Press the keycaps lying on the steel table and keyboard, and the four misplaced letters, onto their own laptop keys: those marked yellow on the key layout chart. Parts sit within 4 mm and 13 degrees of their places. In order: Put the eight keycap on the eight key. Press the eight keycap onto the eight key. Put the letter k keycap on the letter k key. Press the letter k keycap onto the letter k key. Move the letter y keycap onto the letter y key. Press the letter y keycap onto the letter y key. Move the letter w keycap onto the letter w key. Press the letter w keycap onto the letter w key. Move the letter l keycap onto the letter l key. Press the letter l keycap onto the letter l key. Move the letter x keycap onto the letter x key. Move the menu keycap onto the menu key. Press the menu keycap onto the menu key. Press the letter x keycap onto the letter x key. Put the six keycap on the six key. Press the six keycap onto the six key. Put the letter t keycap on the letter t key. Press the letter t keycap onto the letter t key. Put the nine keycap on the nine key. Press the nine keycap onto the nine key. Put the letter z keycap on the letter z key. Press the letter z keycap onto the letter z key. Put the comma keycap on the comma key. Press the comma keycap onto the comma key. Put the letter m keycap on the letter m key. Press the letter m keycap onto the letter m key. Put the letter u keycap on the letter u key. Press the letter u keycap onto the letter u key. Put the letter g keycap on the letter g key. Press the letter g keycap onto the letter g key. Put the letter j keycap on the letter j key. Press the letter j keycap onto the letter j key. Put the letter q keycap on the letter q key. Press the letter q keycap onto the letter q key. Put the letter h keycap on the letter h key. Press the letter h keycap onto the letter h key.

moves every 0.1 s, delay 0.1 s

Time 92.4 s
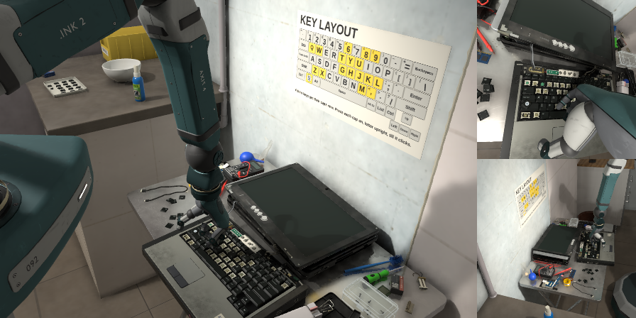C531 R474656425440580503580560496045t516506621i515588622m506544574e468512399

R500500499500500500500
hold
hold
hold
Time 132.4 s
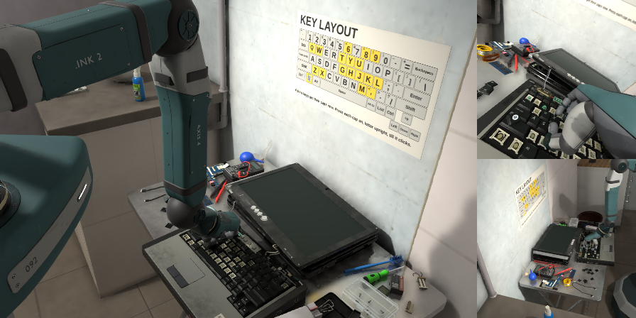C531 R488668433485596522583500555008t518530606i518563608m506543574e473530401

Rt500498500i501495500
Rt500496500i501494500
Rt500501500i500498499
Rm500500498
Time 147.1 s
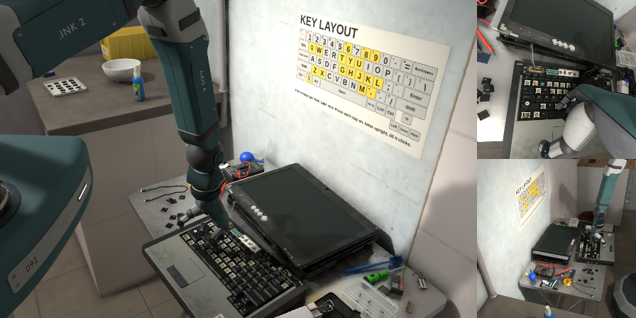C531 R474656425440580503580560496045t514506621i515588622m506543574e468512400

R499507500
R500505500
hold
R500501500
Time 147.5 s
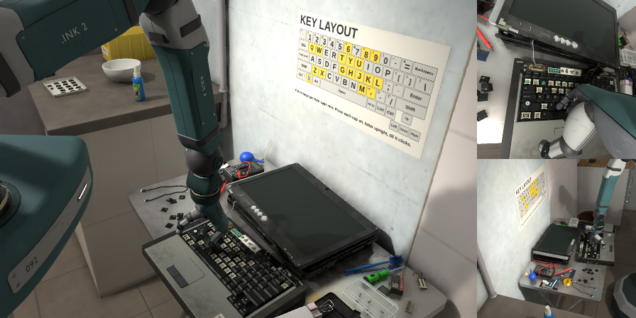C531 R474659425440580503580560496045t514506621i515588622m506543574e468515400

hold
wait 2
R499500501i500500499
hold
R499500501
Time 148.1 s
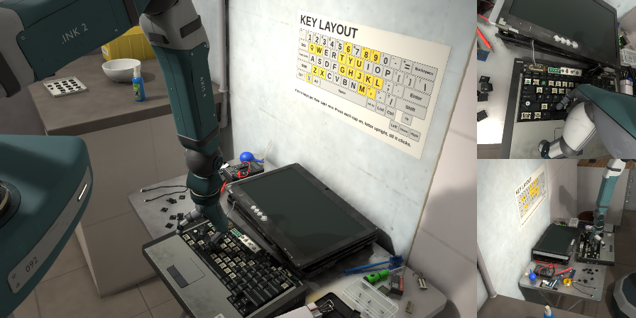C531 R473659425440580503580560496044t514506621i515587622m506543574e468515401

R500499501
hold
R500500500
Ri500500501
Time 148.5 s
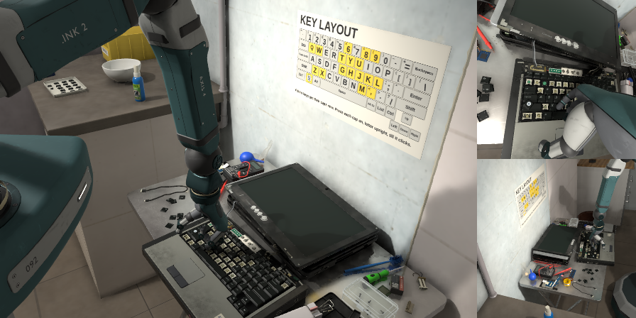C531 R473659426440580503580560496045t514506621i515588621m506543574e467515401

Rt501500500
hold
hold
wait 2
Ri500501499
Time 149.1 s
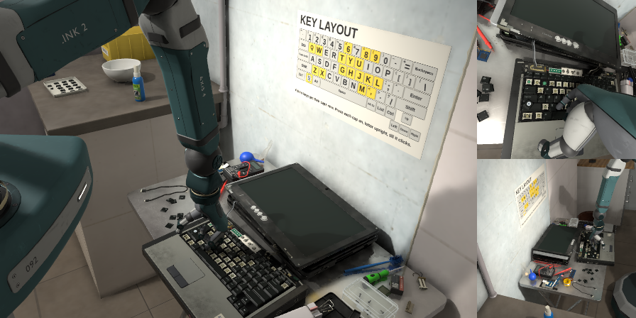C531 R473659426440580503580560496044t515506621i515588622m506543574e467515401

hold
Rt499500500
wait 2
R499500501i500500501
hold
R500500500
hold
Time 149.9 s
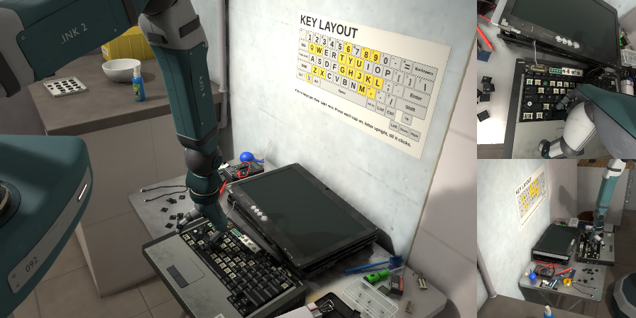C531 R473659426440580503580560496045t514506622i515588622m506543574e467515401

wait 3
R500499500t501499499i499500499
R500498500
R500498500t500499500
R500498500t501500500
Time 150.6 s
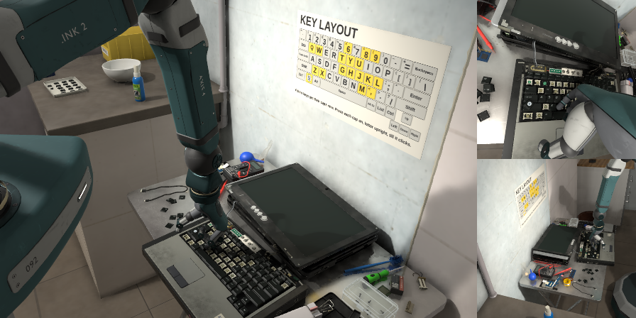C531 R473658426440580503580560496045t514506621i515588621m506543574e467515401

R499498500t500500501i501500500
Rt501500500
Rt499500500
hold
Rt500500499
Rt501500500
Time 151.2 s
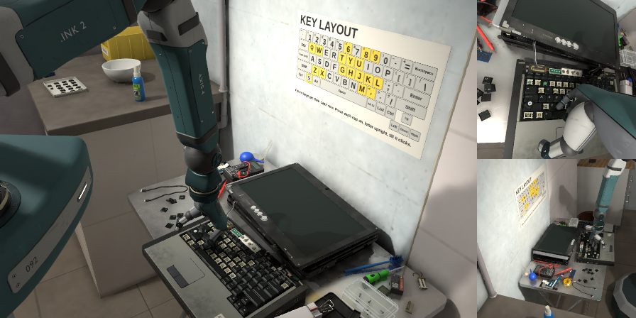C531 R473658426440580503580560496045t515506621i515588621m506543574e467514401

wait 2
R501496500500493500500
R501493499500486500500
R501495499501479500500
R500498500501473500500
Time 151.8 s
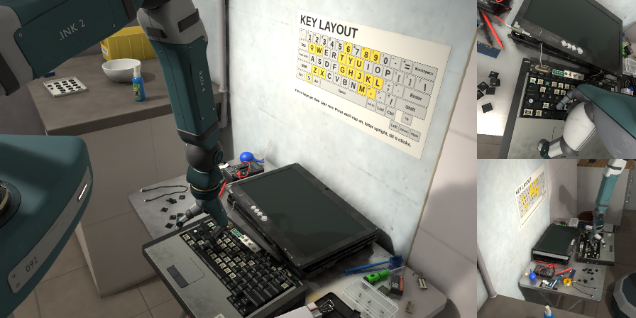C531 R473656426440580494579560507045t515506621i515588621m506543574e467513400

R500499501500471500500
R499500500500471500500
R499500500500471500500
R500500501500471500500
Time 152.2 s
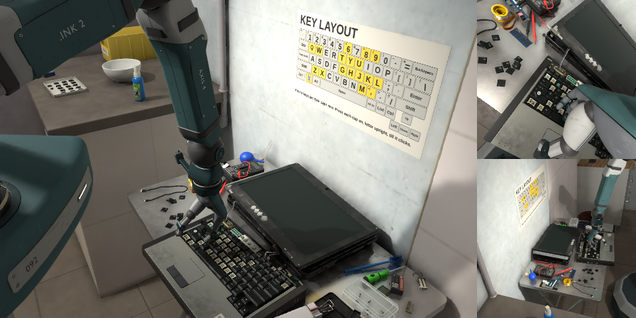C531 R473656425448580469569560541045t515506621i515588621m506543574e466513401

R500500501500471500500
R499500500500471500500
R499500500500471500500
R499501500500472500500
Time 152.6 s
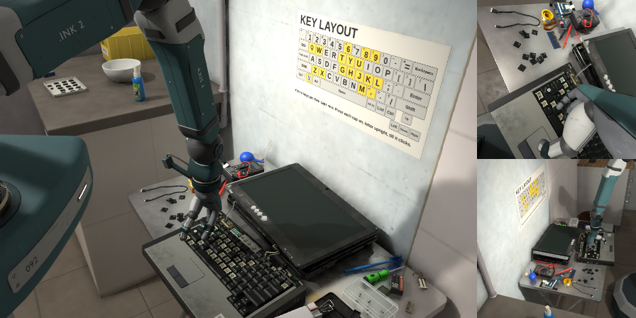C531 R474656424467580450544560567045t515506621i515588621m506543574e465514402

R499502500500475500500
R499504501500479500500
R500505501500488500500
R501505500500496500500
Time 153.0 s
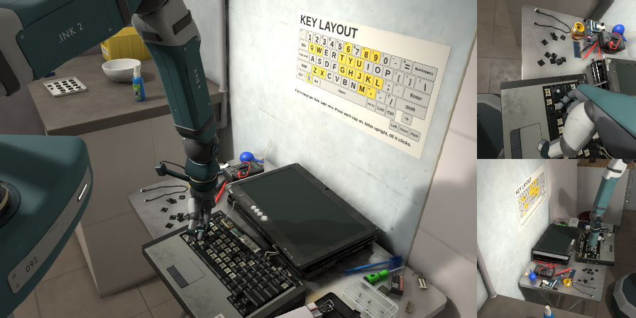C531 R474657424486580442519560578045t515506621i515588621m506543574e463515404

R501503498
R501501498
R501500498
R501500498
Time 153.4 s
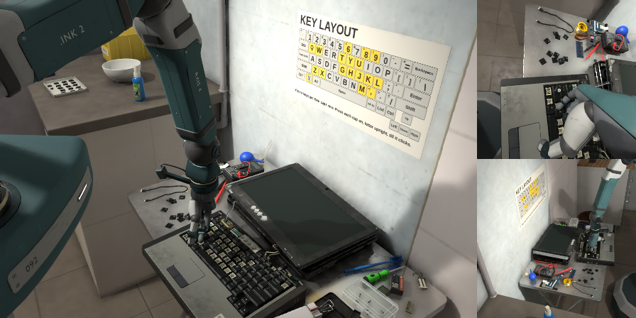C531 R475658424487580441517560578045t515506621i515588621m506543574e464517404

R501500498
R501500498
hold
hold
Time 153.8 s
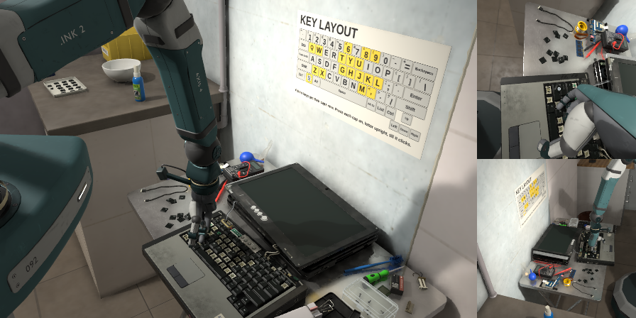C531 R475658423487580441518560578045t515506621i515588621m506543574e464517403

R499499501
R499497502
R498494503
R498492502
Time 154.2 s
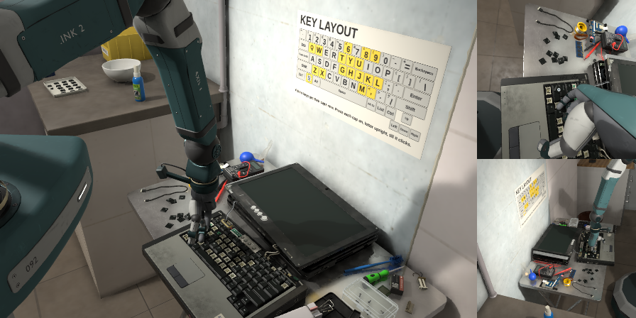C531 R475657424487580441518560578045t515506621i515588621m506543574e464516403

R499494501
hold
hold
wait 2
R499501503506510497500t500506494i500489487
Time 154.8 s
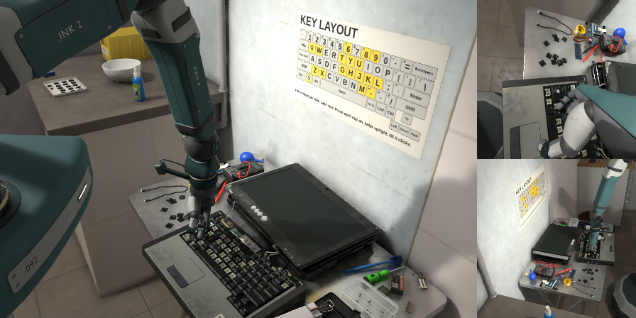C531 R474656424487580441518560578045t515506621i515588621m506543574e463514403

R499502506513520494500t501512485i501488486
R499502506516522494500t501511486i501490488
R500502506517522495500t500509491i501492496
R499502506518522496500t501508497
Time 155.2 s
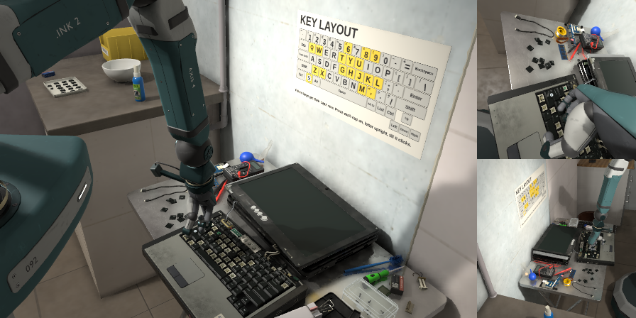C531 R474657427481589458540546580028t516517610i516576608m506543574e463512403

R499502506518522497500t501505499
R499503506519521498500i500497500
R499503506520520499500
R499503506521520501500
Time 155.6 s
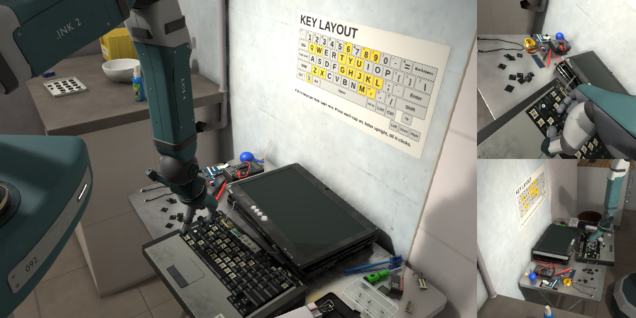C531 R474658431477597492567522571018t517523606i517569608m506543574e463513403

R499503506521519502500t499499500i500499500
R499504506522518503500t499500500i500498500m500500498
R499504506521515503500t500503500i500499500m500501500
R499502504513509502500t500501500i500498500m500500499
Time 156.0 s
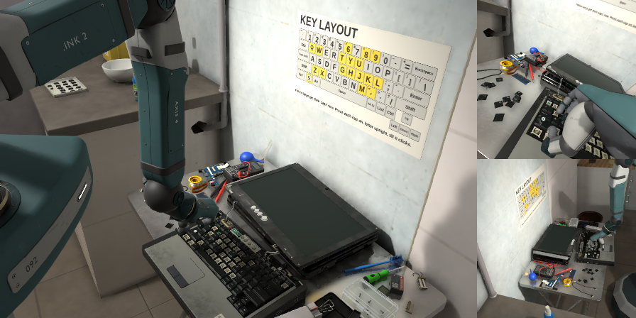C531 R473659436477593529585505553018t517523606i517568608m506543574e464522405

R500501501505503501500t501502500i500501500m500500501
R500500500
Ri500501500
Rt500501500
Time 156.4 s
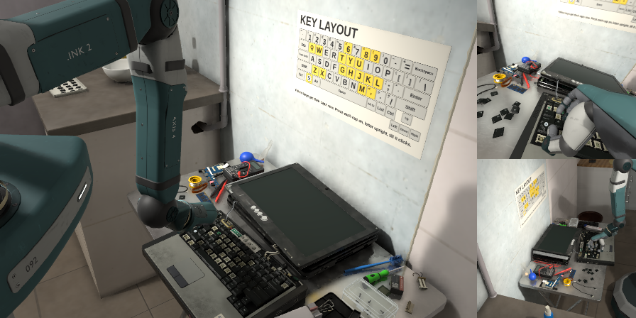C531 R473659437478588542589500546015t518526606i517568608m506543574e465527406

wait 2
R498507505500499500500
R497514509500498500500
R496515508500498500500
R497513506
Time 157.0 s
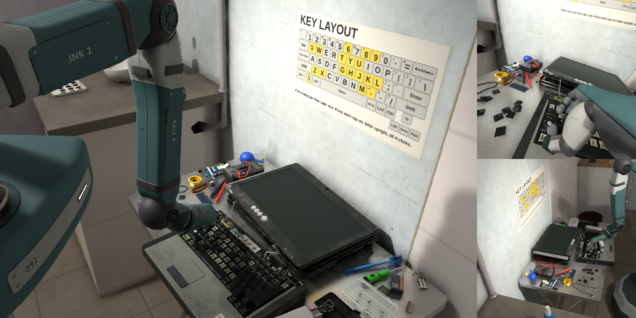C531 R472662439477588541588500547015t517526606i517568608m506543574e464530407

R499510503500499500500
R500508500
hold
hold
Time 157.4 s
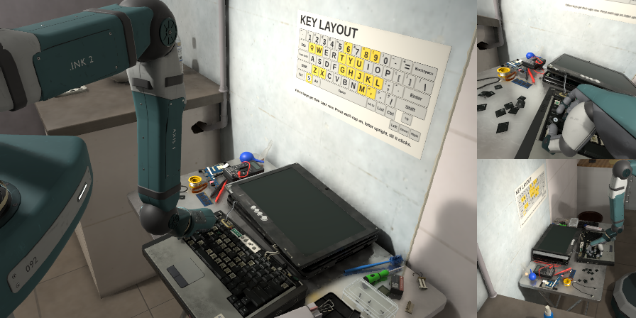C531 R471667441477588541587500548015t517526606i517568608m506543574e463534408

hold
Rt500505500i500495500
hold
hold
Rt500497500i501495500
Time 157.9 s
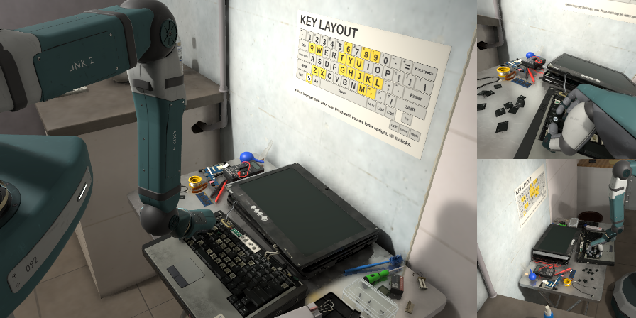C531 R472667441477588541587500548010t517529606i517565608m506543574e463534408

Ri501495500
Ri501495500
Ri501495500
Ri500495500
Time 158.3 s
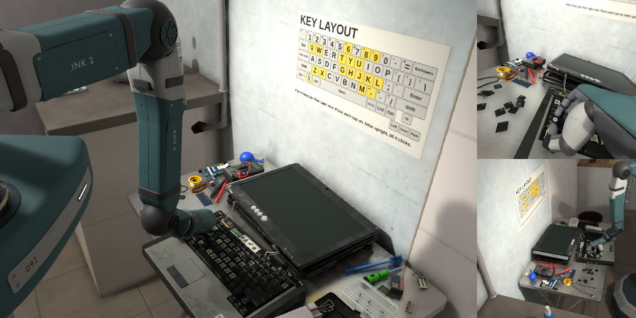C531 R472667441477588541587500548010t517527606i519559608m506543574e463534408

Ri500495500
Ri500495500
Rt500501499i500499499
Rt500504499i501498498m500500498
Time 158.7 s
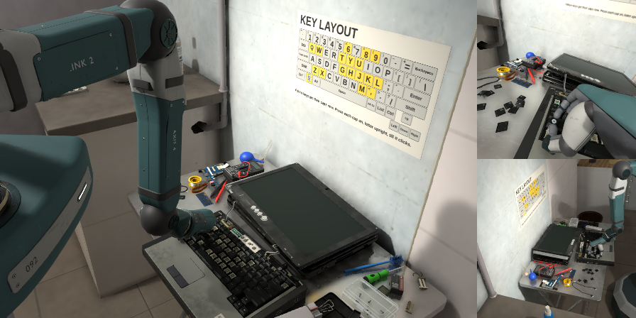C531 R472667441477588541587500548008t517526607i519555608m506543574e463534408

Rm500500497
Ri501497498
Rm500500497
Rm500500497
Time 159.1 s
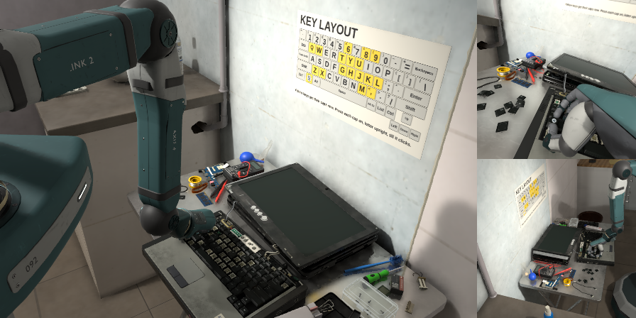C531 R472667441477588541587500548007t518528607i519556608m506543572e463534408

hold
Rm500500497
R500500501498497498500
R500500501493492496500
R500500501491489494500
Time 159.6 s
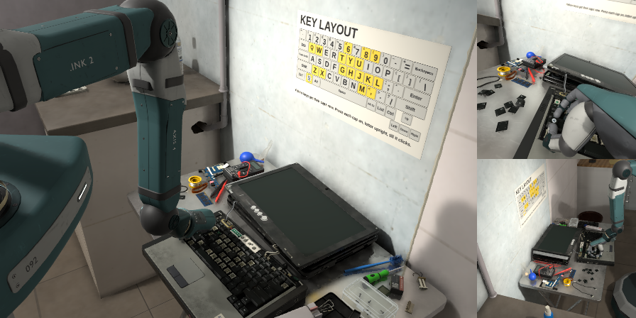C531 R472667441477589539587500550007t518528607i519556608m506543567e463534408

R500499501491488493500
R500500501491487493500
R500500501491487493500
R499499501493490495500
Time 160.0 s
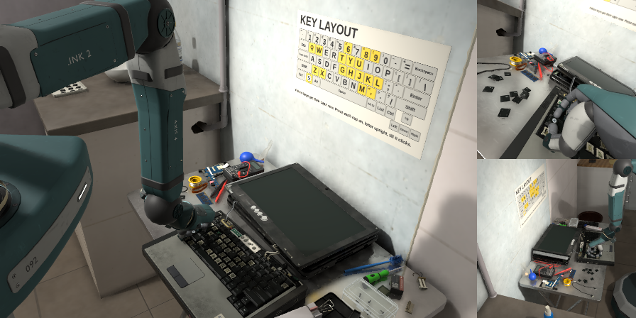C531 R472668440481596523576500565007t518528607i519556608m506543567e462530408

R499500501497495498500
hold
R500500500500500500500
hold
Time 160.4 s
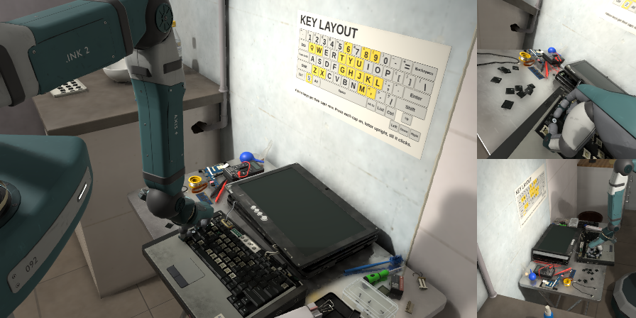C531 R472668440484598515570500571007t518528607i519556608m506543567e462529408

Rt500501499i500498499
Rt499500500i500499500
Rt500498500i500502500
Rt500495501i500505500
Rt500492501i499513500m500500502
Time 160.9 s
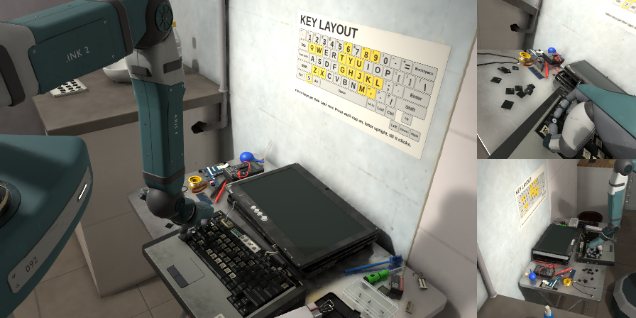C531 R472668440484598515570500571007t517528607i519556608m506543567e462529408

Rt499495499i498514499m500500504
Rt500502499i498512499m500500505
Ri498507499m500500505
hold
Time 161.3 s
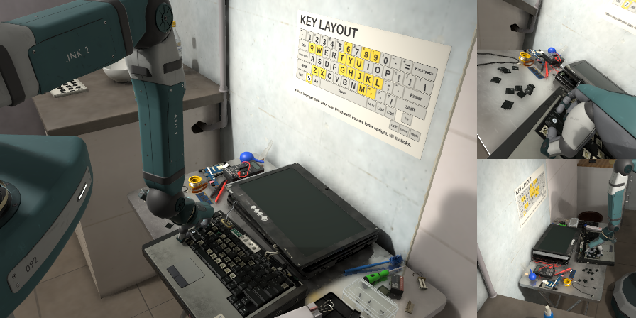C531 R472668440484598515570500571020t517522607i518570607m506543571e462529408

Rt500502500i499501500
Ri499499500
Ri500498500
Ri500497501m500500501
Ri500496501
Ri500496500
Ri500495500
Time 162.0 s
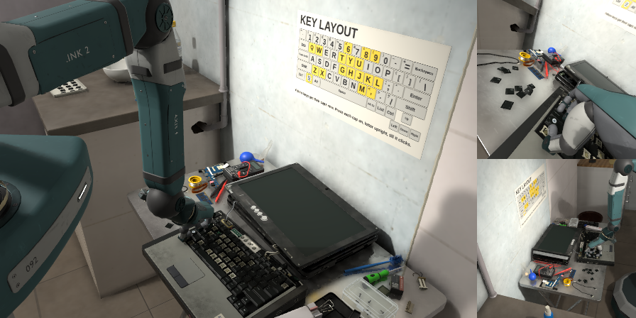C531 R472668440484598515570500571017t517526607i517572608m506543574e462529408

R498499498501501501500i500495499
R497498497501502501500
R497500498i500496499
R499502500i500500499
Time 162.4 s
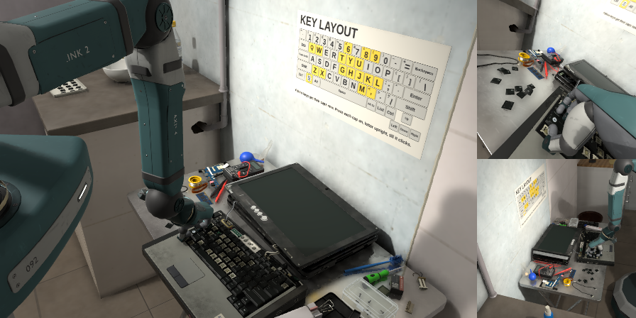C531 R471667440483597516571500570014t517526607i517567608m506543574e462529408

Ri500501500
hold
hold
Rt501505500i501496501
